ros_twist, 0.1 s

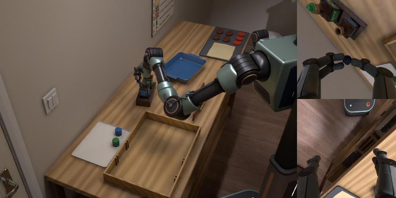R 535 -195 121, 0 0 -100, 0 100 0, 126, tips 0 -75 146, 12 74 147, -12 74 147. L 570 510 194, 40 23 -89, -91 -1 -42, 13, tips 0 18 130, 12 -12 131, -12 -12 131. Base. Camera -805 935 1229, 73 -26 -63, -33 -94 0

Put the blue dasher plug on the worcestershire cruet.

right_twist: {linear: {x: 0.000, y: 0.000, z: 0.000}, angular: {x: 0.00, y: 0.00, z: 0.00}}
right_gripper: {position: 0.126}
right_thumb: {thumb_x: 0.000, thumb_y: 0.000, thumb_z: 0.000}
right_index: {index_x: 0.000, index_y: 0.000, index_z: 0.000}
right_middle: {middle_x: 0.000, middle_y: 0.000, middle_z: 0.000}
left_twist: {linear: {x: 0.085, y: -0.060, z: -0.001}, angular: {x: -0.28, y: 0.52, z: -0.11}}
left_gripper: {position: 0.000}
left_thumb: {thumb_x: 0.000, thumb_y: 0.000, thumb_z: 0.000}
left_index: {index_x: 0.000, index_y: 0.000, index_z: 0.000}
left_middle: {middle_x: 0.000, middle_y: 0.000, middle_z: 0.000}
cmd_vel: {linear: {x: 0.000, y: 0.000}, angular: {z: 0.00}}
